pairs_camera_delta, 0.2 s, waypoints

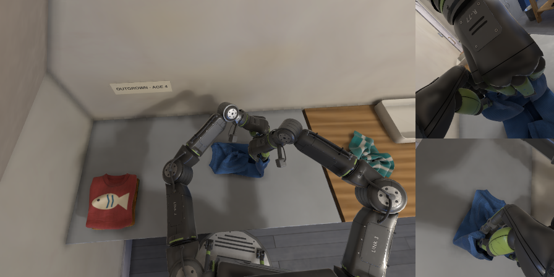R 215 85 823, 29 51 81, -93 -5 36, 1, tips 13 36 125, 21 52 126, 4 52 126, -13 47 122, -27 49 109. L 230 0 865, 29 47 83, -95 4 31, 0, tips 15 -38 125, 22 -55 127, 2 -52 126, -13 -48 122, -28 -49 109. Base. Camera 920, 0 -46 -89

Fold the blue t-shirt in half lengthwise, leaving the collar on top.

R: position x=-26 y=+2 z=+9 rotation rx=-0.5 ry=+3.0 rz=-0.5 grip=-1 thumb thumb_x=+6 thumb_y=+37 thumb_z=-18 index index_x=-2 index_y=-21 index_z=-10 middle middle_x=+1 middle_y=-11 middle_z=-6 ring ring_x=+0 ring_y=+0 ring_z=+0 little little_x=+0 little_y=+0 little_z=+0 | L: position x=-26 y=+2 z=+9 rotation rx=-0.3 ry=+3.4 rz=-0.7 grip=-1 thumb thumb_x=+5 thumb_y=-38 thumb_z=-19 index index_x=-3 index_y=+25 index_z=-11 middle middle_x=+2 middle_y=+11 middle_z=-6 ring ring_x=+0 ring_y=+1 ring_z=+0 little little_x=+0 little_y=+0 little_z=+0 | base forward=+0 left=+0 turn_left=+0.0
